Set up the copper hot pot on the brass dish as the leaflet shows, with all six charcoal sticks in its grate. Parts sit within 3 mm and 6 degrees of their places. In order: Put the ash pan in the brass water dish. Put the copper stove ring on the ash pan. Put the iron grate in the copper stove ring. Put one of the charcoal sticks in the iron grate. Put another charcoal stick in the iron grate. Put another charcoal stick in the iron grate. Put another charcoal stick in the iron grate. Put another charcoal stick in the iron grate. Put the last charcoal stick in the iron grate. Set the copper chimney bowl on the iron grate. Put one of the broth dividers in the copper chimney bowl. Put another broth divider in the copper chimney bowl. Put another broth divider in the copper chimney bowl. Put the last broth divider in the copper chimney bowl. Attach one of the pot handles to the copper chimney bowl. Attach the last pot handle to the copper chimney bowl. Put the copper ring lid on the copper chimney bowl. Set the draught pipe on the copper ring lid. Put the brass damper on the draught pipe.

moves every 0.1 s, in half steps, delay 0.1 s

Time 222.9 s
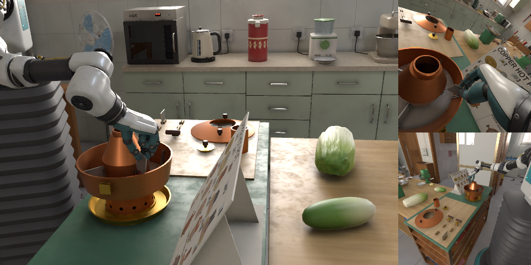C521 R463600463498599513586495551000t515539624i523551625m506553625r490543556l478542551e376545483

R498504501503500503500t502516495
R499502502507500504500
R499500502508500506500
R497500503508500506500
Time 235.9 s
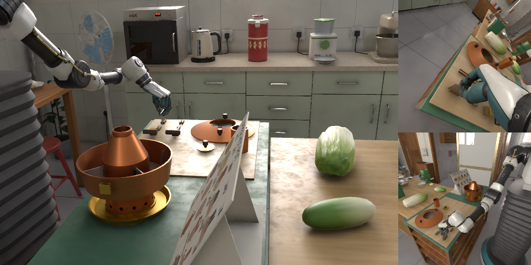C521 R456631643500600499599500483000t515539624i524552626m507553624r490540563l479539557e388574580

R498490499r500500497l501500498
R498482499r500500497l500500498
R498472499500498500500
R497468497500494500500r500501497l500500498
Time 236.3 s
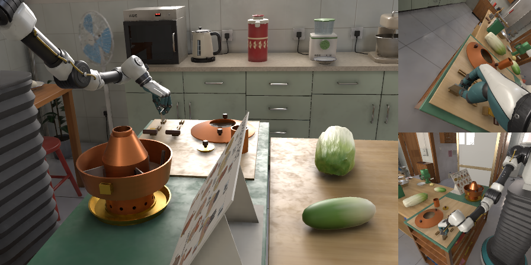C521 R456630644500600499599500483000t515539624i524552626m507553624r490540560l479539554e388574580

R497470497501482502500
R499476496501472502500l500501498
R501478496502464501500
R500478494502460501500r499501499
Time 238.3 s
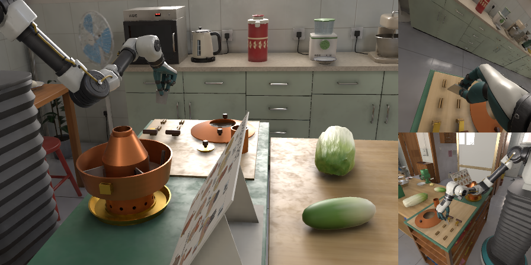C521 R460605631493600499546504588000t515539624i524552626m507553624r490543556l478541551e412578544

R504464478503458503500
R504464478501456504500
R502466479501458504500
R503466481501458504500
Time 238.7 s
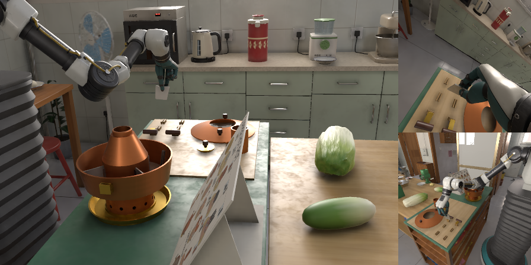C521 R461599627492600497520504598000t515539624i524552626m507553624r490543556l478541551e422570537

R503468481503458503500
R503468481502460501500
R502474485501466502500
R501480489501476502500
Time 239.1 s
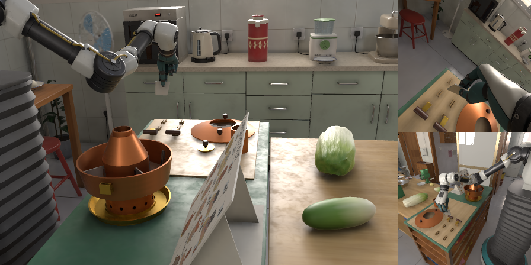C521 R462594623491600496493503600000t515539624i524552626m507553624r490543556l478541551e429563534

R498486494501486502500
hold
hold
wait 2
Ri498492496
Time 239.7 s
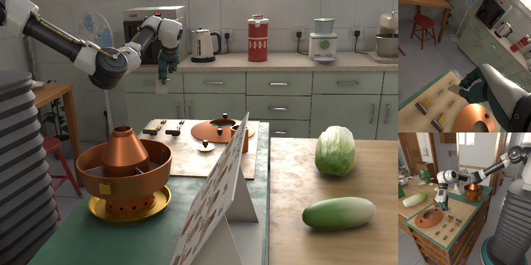C521 R462592622491599496484503599000t515539624i524552626m507553624r490543556l478541551e430560535

R496498501
hold
hold
hold
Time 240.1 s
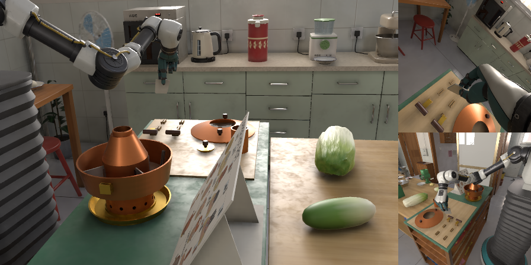C521 R462593622491599496484503599000t515540624i524552625m507553625r490543556l478541551e430561535

hold
B496499499
B489496496
B481493493
B473490489
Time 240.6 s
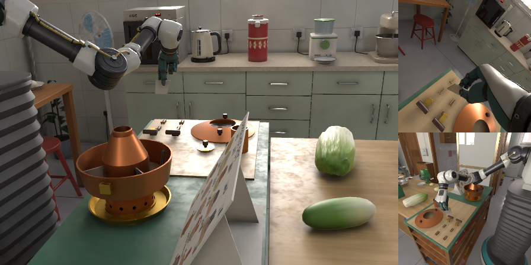C521 R462593619491599495485503599000t515540624i524552625m507553625r490543556l478541551e430561533

B466488487
B460486485
B455485483
B451483481
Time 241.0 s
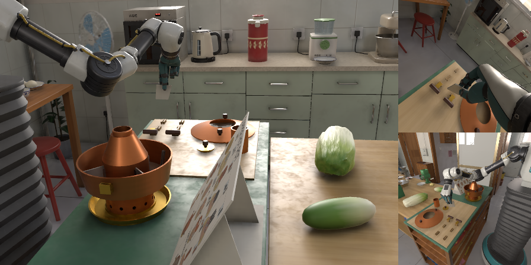C521 R465593597491599496489503599000t515540624i524552625m507553625r490543556l478541551e430560514

B449482480
B447482479
Rt504517493i498492497 B447482479
B449483480
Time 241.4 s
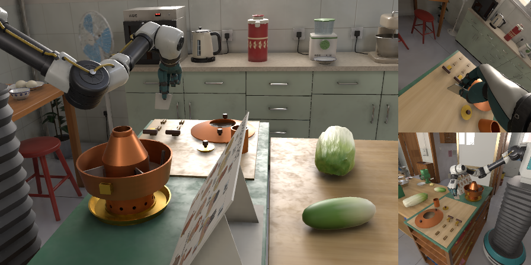C521 R468593566490599497495503600000t515540624i524552625m507553625r490543556l478541551e428560486

B451483481
B454484482
B460486484
B465488487
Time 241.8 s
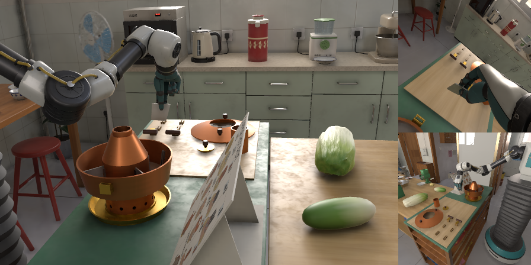C521 R468592537490599497500503600000t516540624i525553626m507554625r490543556l478541551e424561459

B472490489
B480493492
B488496495
hold
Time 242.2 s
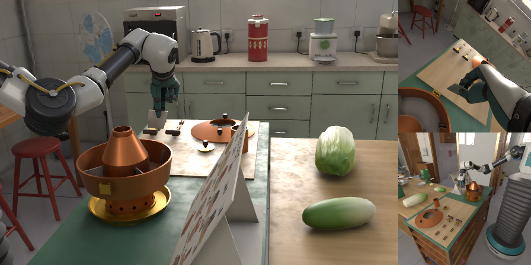C521 R468592521490599498503502600000t516540624i525553626m507554625r490543556l478541551e421561443

hold
hold
hold
hold
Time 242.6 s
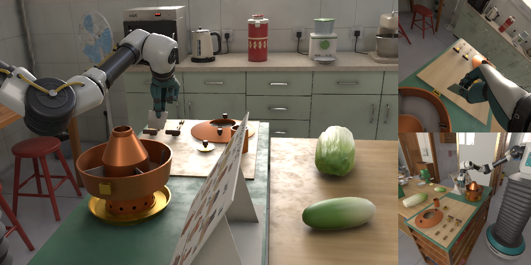C521 R468593522490599497503503600000t516540624i525553626m507554625r490543556l478541551e421561442

Rt502516494i497491497m498493497
hold
hold
hold
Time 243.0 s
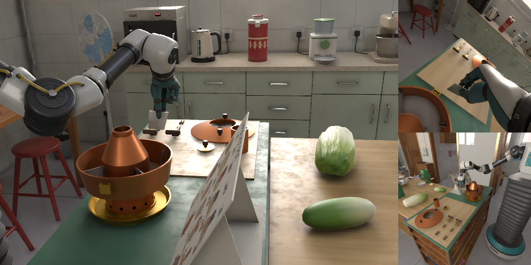C521 R468593521490599497503503600000t515540624i525552626m505554625r490543556l478541551e421561442

hold
hold
R498494492502492499500
R500492484502484501500
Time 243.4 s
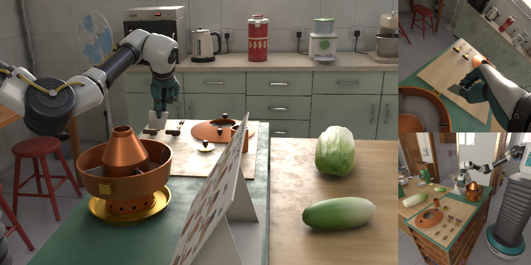C521 R468593521490599497503503600000t515540624i525552626m505554625r490543556l478541551e421561442

R503488468504474501500
R507486457505468503500
R507486444507464502500
R505488438507462502500
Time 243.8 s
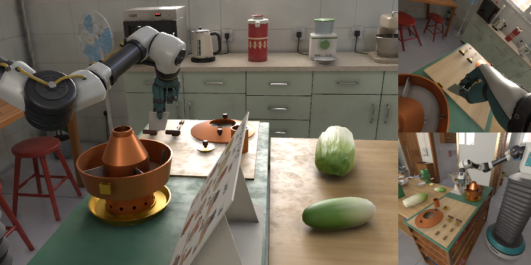C521 R469591515489599498485500599000t515540624i525552626m505554625r490543556l478541551e424556438

R504496434507460502500
R501504437507460502500
R497516445507462504500
R494522456507466502500
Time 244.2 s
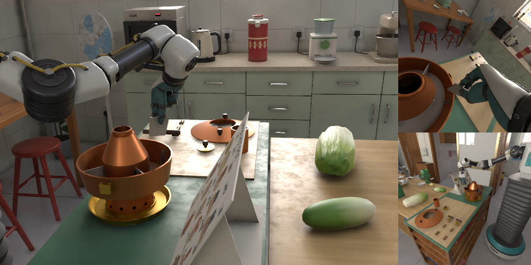C521 R470591503488599501461495592000t515540624i525552626m505554625r490543556l478541551e426550433

R492530473505476503500
R494528487502486501500
R495520495
hold
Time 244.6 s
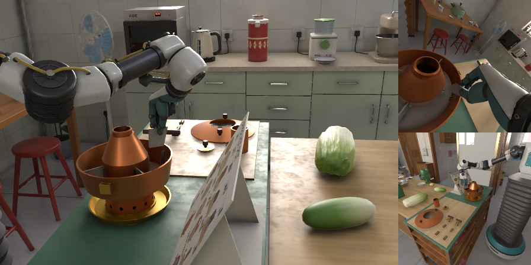C521 R470597498486599502448491585000t515540624i525552626m505554625r490543556l478541551e426550434

hold
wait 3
R498498501
R498502501
R498506499
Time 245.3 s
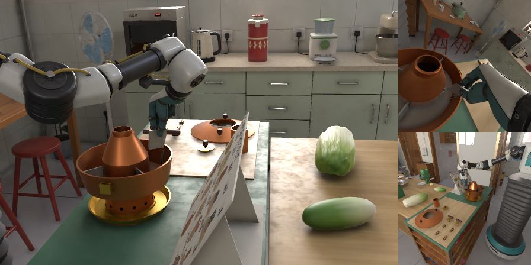C521 R470598498486599502448491585000t515540624i525552626m505554625r490543556l478541551e426551434

R496508499
R496508499499500502500
R496506499
R498504501497500505500
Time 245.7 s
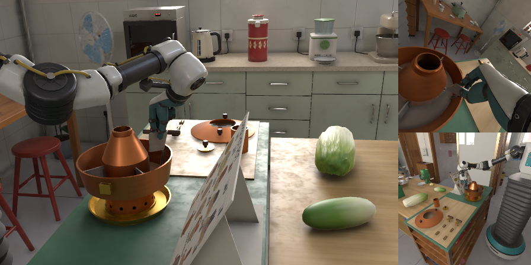C521 R470600498486599501448491585000t515540624i525552626m505554625r490543556l478541551e426552435

R500502500495500505500
R499502502494500508500
R498502501493500506500t503515494i497490496m500494497
R494504500497500503500
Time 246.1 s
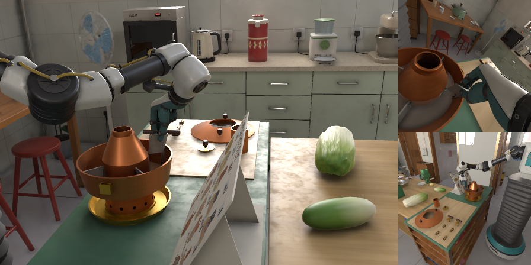C521 R470601498482598499448491585000t515540624i525552626m505554625r490543556l478541551e426553440

R493502496501500498500
R490504494504500493500
R490504494506500490500
R490506494506500492500
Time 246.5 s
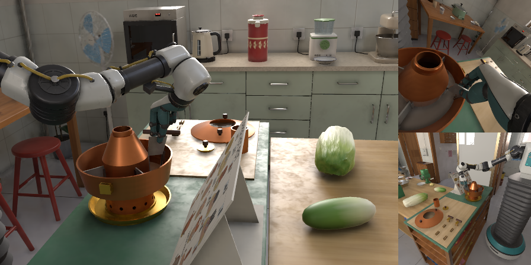C521 R469603498482598499448492585000t515540624i525552626m506554625r490543556l478541551e425554439

R490506494506500492500
R493506496506500492500
R493508498506500492500
R493508498504500493500
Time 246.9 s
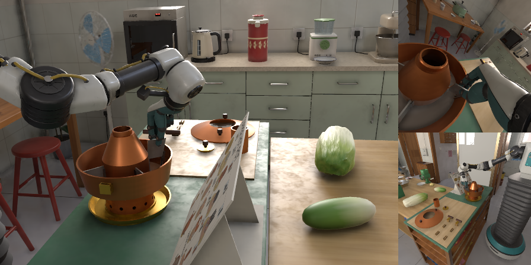C521 R468605497488599502448491585000t515540624i525552626m506554625r490543556l478541551e424553433

R493508498504500493500
R493508496505500495500
R493508496505500495500
R495508497505500495500
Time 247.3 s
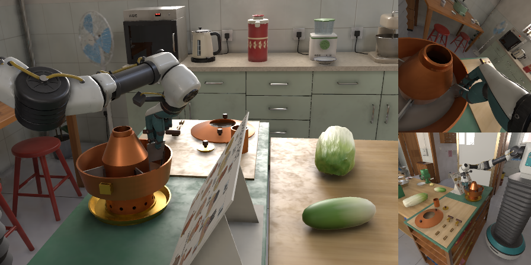C521 R468607497492600505447491584000t515540624i525552626m506554625r490543556l478541551e424552429

R495508497503500495500
R496508499503500495500
R496508499
R496508499
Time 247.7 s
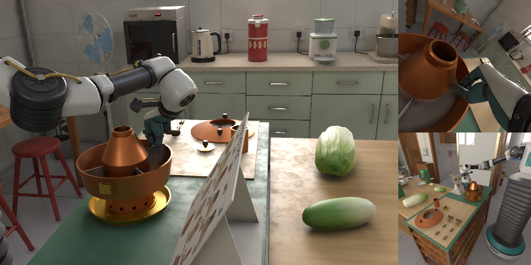C521 R467609497495600508447491584000t515540624i525552626m506554625r490543556l478541551e423552426

R498508499
R498510499
R498510501
R498506501
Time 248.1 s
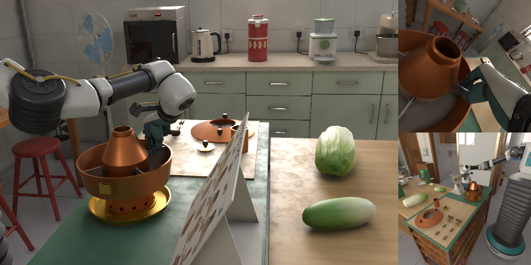C521 R467611496495600508447491584000t515540624i525552626m506554625r490543556l478541551e423553426

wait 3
Rt501508497i498495498m500497498
R498494499t500501500i500499500m500499500
R498492499t500498500i500502500m500502500
R498490501t500496500i501506501m500504500
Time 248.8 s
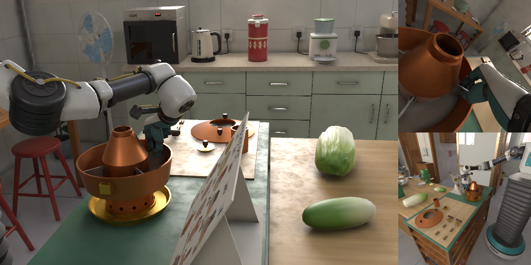C521 R467613497496600508447491584000t515539624i525553626m506554625r490543556l478541551e422554427

R498484501t500491500i500511499m500509500r500499502l500499501
R496474501i499511499m500509500r500496504l501498505
R496466499t500495500i499506499m500505500r500499505l500499504
R496464499i499501500r500499503l500499503
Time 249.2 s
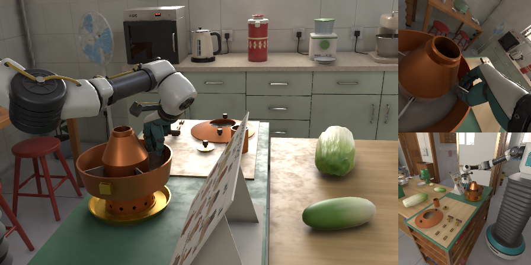C521 R467610496496600508447491584016t515532624i525562626m506562625r490542557l478540552e423552426

R498472501r500501504l501499504
Rm501500500r500500504l501499504
Rl501500504
Rr500500502
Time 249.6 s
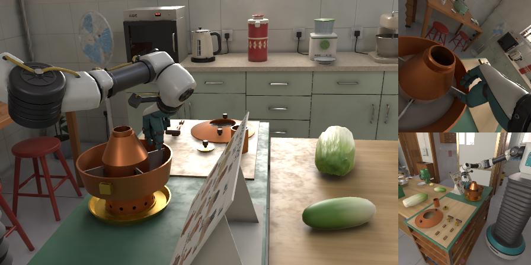C521 R467606496496600508447491584018t515530624i524563626m506564625r490541563l479539558e424549424

Rr500500502
Rt500499501i500502501m500499500
Rt500490502i499512502m499493496
Rt500475503i497527502m498482477r500499500
Rt500466500i493535499m499481460
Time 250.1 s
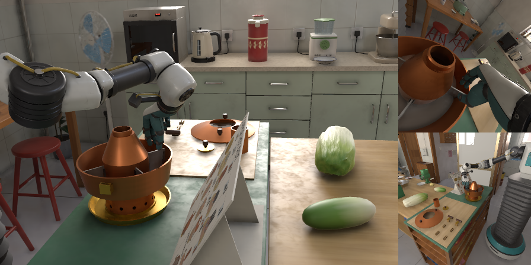C521 R467606497496600508447491584021t515528625i524567627m506562624r490541566l479539560e424549424

Rt500468497i494529496m500489458r500499500
Ri496517496m501500476
Ri497507498m501500489
Rm500500496
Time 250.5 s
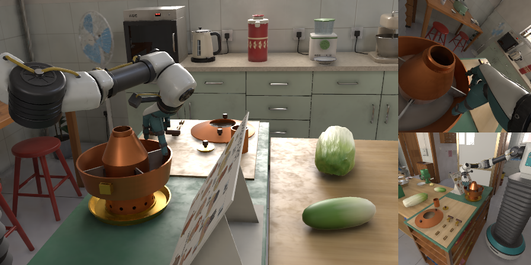C521 R467606497496600508447491584067t515491624i517604625m506544579r490540566l479539560e424549424

hold
R502492501500504500500t500508501i499490501
R512486505501510502500i500490502
R526478511501522504500t501508501i500491501
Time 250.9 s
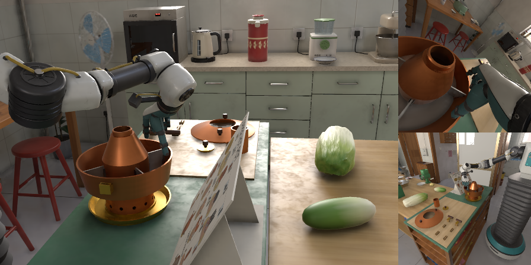C521 R467606497496600508447491585068t515490624i515603624m506544575r490540566l479539560e424549424

R536474519502532506500t500502500
R542472525502538506500t500506501i500493501m501500499r500500499l500500499
R541472528502542506500t500501500i500499500r500500501l500499500
R537476529502542506500t500501500i500501500l500499500
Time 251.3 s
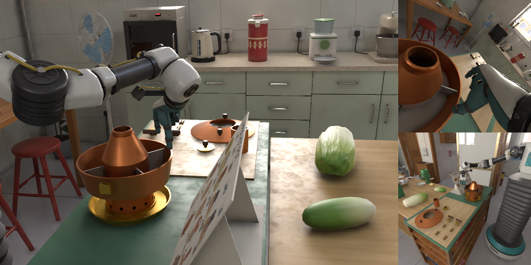C521 R474602500494599510464488592056t515498625i515593626m506544574r490540566l479539560e425549426

R531478529500544506500r500500501l500500501
R527484530500544506500l500501500
R523488529501544504500m500500501
R519492530501544504500
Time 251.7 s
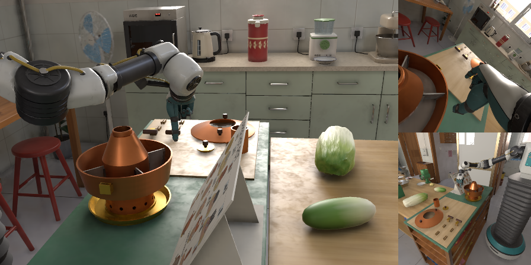C521 R481598505492599512492488599055t515499625i515594626m507544574r490540566l478539560e425549428

R514494529501544504500
R511498530502544506500
R509502531502542506500
R507508531502544506500
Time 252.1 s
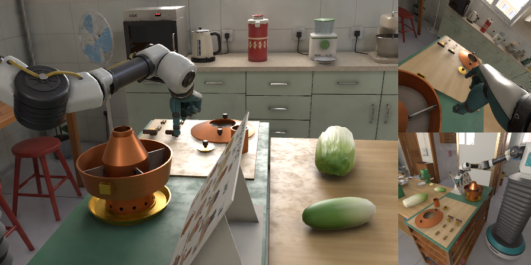C521 R484598511493599515520487597055t515499625i515594626m507544575r490540566l478539560e424552428

R503510532501544504500
R500514531501544504500
R498518530501544504500
R495522528499544504500
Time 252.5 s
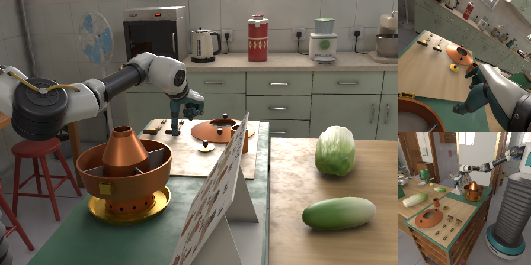C521 R486600517494598517547488587055t515499625i515594626m507544575r490540566l478539560e420559432

R492526529499544504500
R492528529501544504500
R491530527501544504500
R489536526501544504500
